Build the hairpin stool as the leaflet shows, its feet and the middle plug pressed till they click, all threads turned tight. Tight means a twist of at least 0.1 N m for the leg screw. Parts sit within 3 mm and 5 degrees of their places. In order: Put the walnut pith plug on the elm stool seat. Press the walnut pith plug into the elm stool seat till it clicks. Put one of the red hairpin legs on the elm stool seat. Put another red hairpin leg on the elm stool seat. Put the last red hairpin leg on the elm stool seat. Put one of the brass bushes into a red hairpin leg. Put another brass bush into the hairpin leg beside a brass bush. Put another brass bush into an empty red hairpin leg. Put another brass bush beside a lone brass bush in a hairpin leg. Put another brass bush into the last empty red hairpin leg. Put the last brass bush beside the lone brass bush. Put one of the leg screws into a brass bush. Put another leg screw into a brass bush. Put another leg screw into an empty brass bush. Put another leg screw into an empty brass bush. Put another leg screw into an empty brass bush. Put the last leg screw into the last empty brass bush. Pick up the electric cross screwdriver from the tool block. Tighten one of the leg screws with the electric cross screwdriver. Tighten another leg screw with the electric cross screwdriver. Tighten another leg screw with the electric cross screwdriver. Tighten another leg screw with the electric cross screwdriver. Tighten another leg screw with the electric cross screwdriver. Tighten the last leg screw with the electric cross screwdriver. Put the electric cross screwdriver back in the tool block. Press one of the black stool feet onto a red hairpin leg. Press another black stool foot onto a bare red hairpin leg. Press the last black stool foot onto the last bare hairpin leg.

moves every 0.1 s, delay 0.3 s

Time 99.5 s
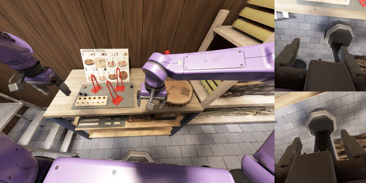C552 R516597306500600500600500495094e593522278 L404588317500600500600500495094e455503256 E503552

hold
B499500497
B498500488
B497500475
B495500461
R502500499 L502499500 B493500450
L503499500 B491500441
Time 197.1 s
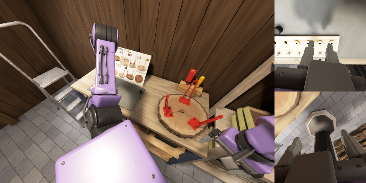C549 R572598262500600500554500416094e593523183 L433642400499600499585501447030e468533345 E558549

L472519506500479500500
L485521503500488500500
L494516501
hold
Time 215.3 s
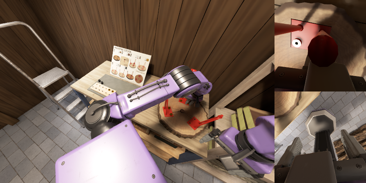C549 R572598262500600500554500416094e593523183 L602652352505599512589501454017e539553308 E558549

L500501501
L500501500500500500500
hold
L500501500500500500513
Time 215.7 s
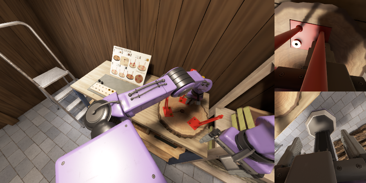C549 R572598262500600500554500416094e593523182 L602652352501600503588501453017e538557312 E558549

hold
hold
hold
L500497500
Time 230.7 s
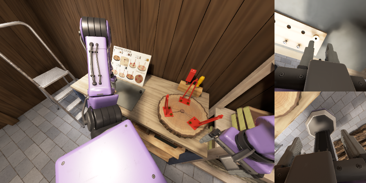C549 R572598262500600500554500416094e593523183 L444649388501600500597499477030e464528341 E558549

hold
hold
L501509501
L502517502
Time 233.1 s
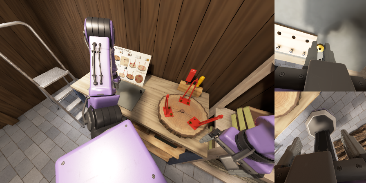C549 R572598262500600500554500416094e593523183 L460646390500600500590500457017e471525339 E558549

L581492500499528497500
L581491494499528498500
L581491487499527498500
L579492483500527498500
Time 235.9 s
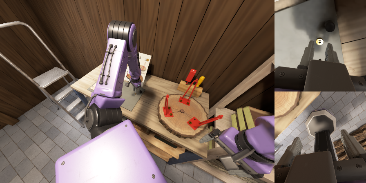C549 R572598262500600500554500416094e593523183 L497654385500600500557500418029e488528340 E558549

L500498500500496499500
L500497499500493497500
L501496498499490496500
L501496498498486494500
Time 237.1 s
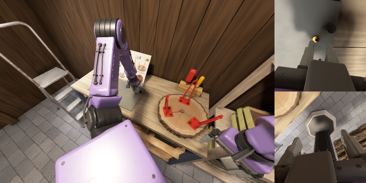C549 R572598262500600500554500416094e593524183 L498651383521598497587479456029e475527341 E558549

L503498499483465486500
L502498499481465486500e482511506
L502499499478465486500e493511507
L502499500477466486500e497513508
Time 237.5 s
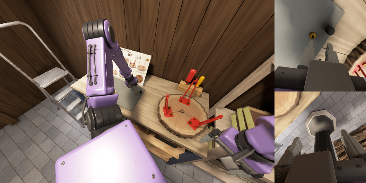C549 R572598262500600500554500416094e593524183 L499649383540591494592460501029e465529342 E558549

L502500501476467487500
L502501502475469487500e494517510
L500502502474472488500
L500504502474475488500
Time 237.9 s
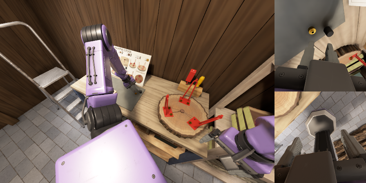C549 R572598262500600500554500416094e593523183 L499649383558581491573453549029e462533344 E558549

L500504502474477489500
L499505502475479490500
L499505501476482491500
L499505501479485493500
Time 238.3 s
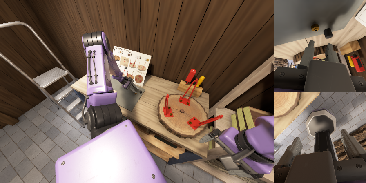C549 R572598262500600500554500416094e593524183 L500650383571569489549463579029e459538347 E558549

L499505501481487494500
L500505501484490495500
L500505501487492496500
L500504501491495497500
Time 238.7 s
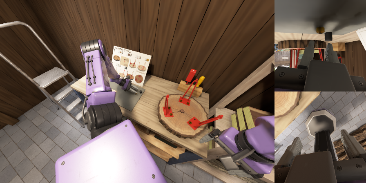C549 R572598262500600500554500416094e593524183 L499652384581557487527484595029e453546349 E558549

L499503501494496498500
hold
hold
hold
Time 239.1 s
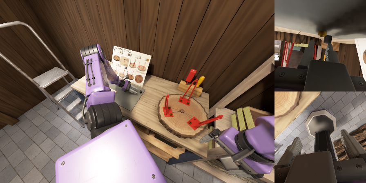C549 R572598262500600500554500416094e593524183 L499653384585551486517498599029e450552350 E558549

L500507499
L500513499
L500515500500500499500
L500512501
hold
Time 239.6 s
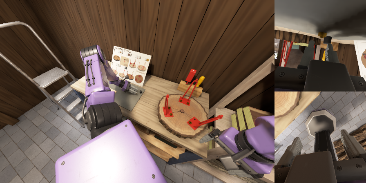C549 R572598262500600500554500416094e593524183 L499655384585551487516500599029e449555351 E558549

L500503499
hold
L500500499500500501496
hold
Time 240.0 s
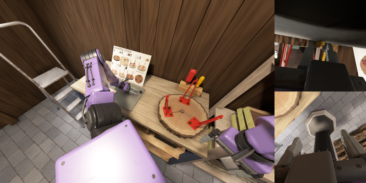C549 R572598262500600500554500416094e593523183 L499659384586550487516500599029e447558351 E558549

L500500501500500500496
L500500500
L500500500500500500496
hold
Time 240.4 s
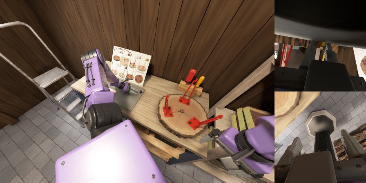C549 R572598262500600500554500416094e593524183 L499659384585550487516500599025e448558351 E558549

L500500500500500500496
hold
hold
hold
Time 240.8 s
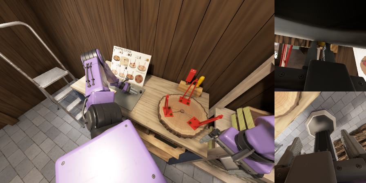C549 R572598262500600500554500416094e593523183 L499659384586550487516500599018e448558351 E558549

L500498500
L500497500
L500496500501501502500
L499497499501501505500
L498497499502500511500
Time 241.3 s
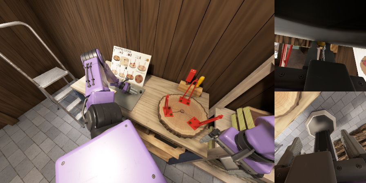C549 R572598262500600500554500416094e593524183 L499659384586550487515500599017e447558351 E558549

L497497499503500516500
L497497499504500521500
L495498499504500526500
L494498500505500530500e555461491
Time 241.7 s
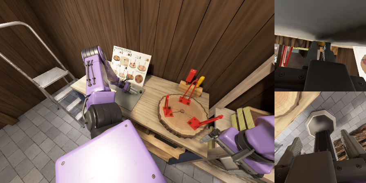C549 R572598262500600500554500416094e593523183 L498657384580559488516500599017e452551351 E558549

L493499500505500533500
L493500500506500535500
L492501499506500537500
L491502500507500537500
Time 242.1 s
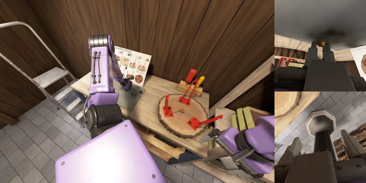C549 R572598262500600500554500416094e593523183 L496657384555583491516500599017e469538348 E558549

L492503500506500536500
L492504500506500533500
L492504500505500530500
L493504500504500526500
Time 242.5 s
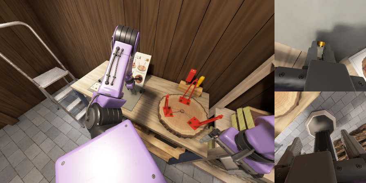C549 R572598262500600500554500416094e593523183 L493657384519598497516500599017e490533343 E558549

L494504500504500521500
L496503500503500515500
L497503500502500510500
hold
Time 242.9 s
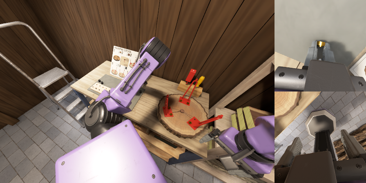C549 R572598262500600500554500416094e592523183 L490659384480598503516500599017e521543330 E558549

hold
hold
L500501500500500501500
hold
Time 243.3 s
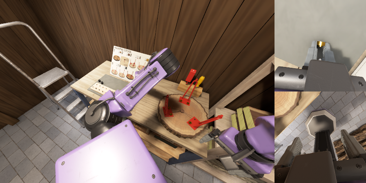C549 R572598262500600500554500416094e593523183 L490660384471596505516500599017e526547327 E558549

L500502500
L499501500500500500510
L499501500500500500506
hold
hold
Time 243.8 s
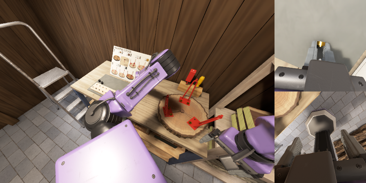C549 R572598262500600500554500416094e593523183 L490660384471595505516500599017e527548327 E558549

hold
hold
L500500500500500500504
hold
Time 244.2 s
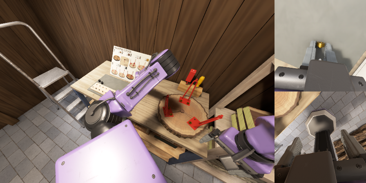C549 R572598262500600500554500416094e593523183 L489661384471595505516500599023e527548327 E558549

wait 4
L500499500499500497500
L500499500499500493500
L500498500498500487500
L500497500497500481500
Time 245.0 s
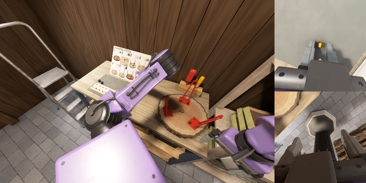C549 R572598262500600500554500416094e593523183 L489661384471595505516500599027e526548327 E558549

L499496500495500474500e437468533
L499496500494500468500e420471536
L500497500493500463500
L500497500493500460500
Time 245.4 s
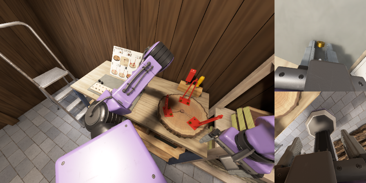C549 R572598262500600500554500416094e592524183 L489660384487599502516500599027e512539335 E558549

L500498499493500458500
L500498498493500458500
L500499498493500460500
L500499499494500463500
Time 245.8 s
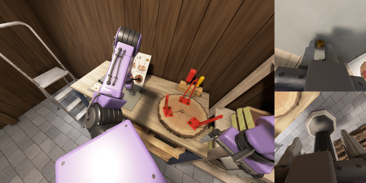C549 R572598262500600500554500416094e593524183 L490658385525597495516501599027e487534344 E558549

L499500499495500468500
L499501499495500473500e465542504
L499501499496500480500
L499501500498500487500e491523503
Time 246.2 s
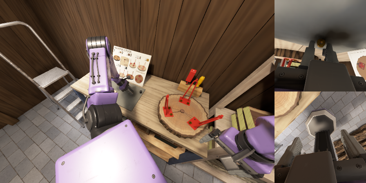C549 R572598262500600500554500416094e593524183 L490658384568572489516500599027e457545350 E558549

L500500500499500493500
hold
hold
hold
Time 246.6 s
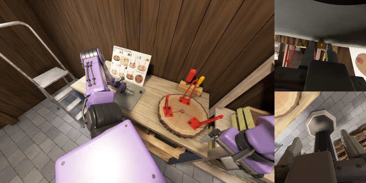C549 R572598262500600500554500416094e593523183 L489658384585551486516500599027e447557351 E558549

hold
L500500501500499500500
L499501501501499500500
hold
L499501500
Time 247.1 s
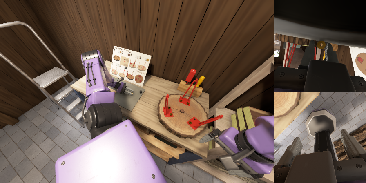C549 R572598262500600500554500416094e593523183 L489658384586548485516500599027e447559351 E558549

L500501500
L500501500500500500496
L500500500
L500500500500500500496
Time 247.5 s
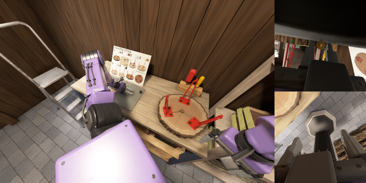C549 R572598262500600500554500416094e593523183 L489659385586549487516499599027e447559351 E558549

hold
L500500500500500500496
hold
L500500500500500500496
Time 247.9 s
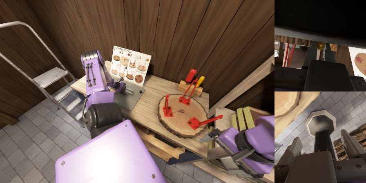C549 R572598262500600500554500416094e593523183 L489659385586548487516500599019e447559351 E558549

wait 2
L500498500
L500497500500500501500
L500496500500500503500
L500497499501500507500
L500498499502500513500
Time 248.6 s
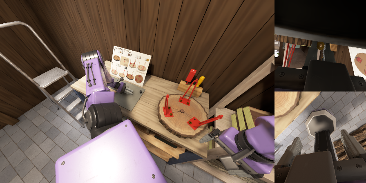C549 R572598262500600500554500416094e593523183 L489658385586548487516500599017e447559351 E558549

L500499500503500519500
L501499500505500526500
L501499500505500532500
L501499499506500537500
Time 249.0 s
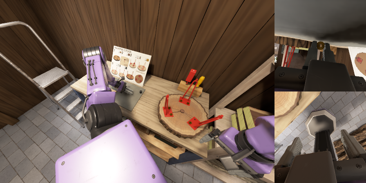C549 R572598262500600500554500416094e593523183 L489658385579560488515500599017e453551351 E558549

L500500499506500540500
L500502499507500542500
L500502500507500542500
L500503501507500540500
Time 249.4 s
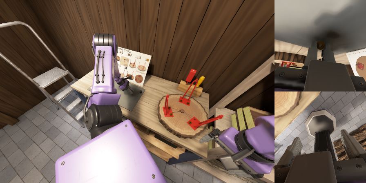C549 R572598262500600500554500416094e593523183 L489658385553584492515500599017e467540349 E558549

L500503501506500537500
L500504500506500532500
L501503500505500526500
L500503500503500519500
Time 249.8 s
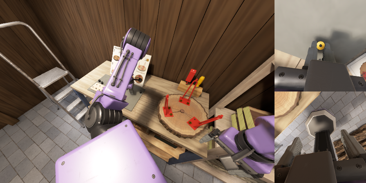C549 R572598262500600500554500416094e592523183 L488659385500600500515500599017e508537337 E558549

L500502500502500513500
hold
hold
hold
